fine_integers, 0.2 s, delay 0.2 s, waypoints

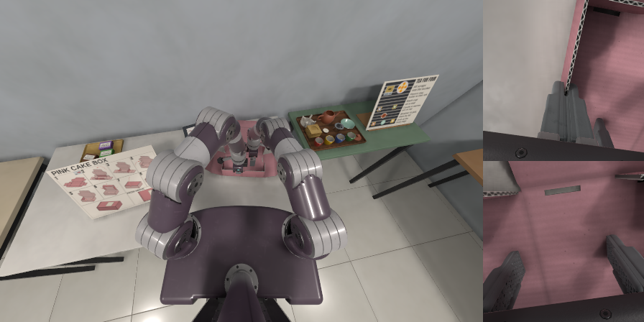R 524 -65 15, 0 0 -100, -100 0 0, 93. L 404 16 66, -1 1 -100, 100 -5 -1, 3. Base. Head 0 60. Camera 5 0 862, 50 0 -86, 0 -100 0
52434,-6461,1486,-22237,22168,-3,9269,40378,1597,6580,-22693,-21581,4,267,0,0,0,4,10455

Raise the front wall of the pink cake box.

55889,-8266,2945,-22313,22135,42,9400,40343,1699,5519,-22725,-21642,-151,0,35,58,-4,6,10455
